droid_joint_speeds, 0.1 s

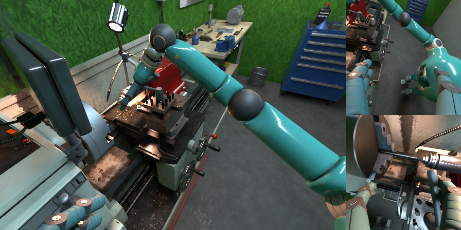R joints 114 51 -37 46 -112 93 -90, 727 -276 1190, 52 16 -84, 27 -96 -2, 122, tips 0 -70 146, 12 69 146, -12 71 146. L joints 119 65 -37 86 -40 93 -101, 394 75 1325, -17 -75 -64, -98 4 22, 126, tips 0 75 145, 12 -74 147, -12 -74 147. Torso joints 428. Camera 340 88 1522, 39 -65 -65, -87 -49 -3

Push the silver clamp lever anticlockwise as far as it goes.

[0.00, 0.00, 0.00, -0.01, 0.00, 0.00, -0.01, 0.15, 0.000, 0.000, 0.000, 0.000, 0.000, 0.000, 0.000, 0.000, 0.000, 0.00, -0.01, 0.00, -0.01, 0.00, 0.00, 0.00, 0.00, 0.000, 0.000, 0.000, 0.000, 0.000, 0.000, 0.000, 0.000, 0.000, 0.000]
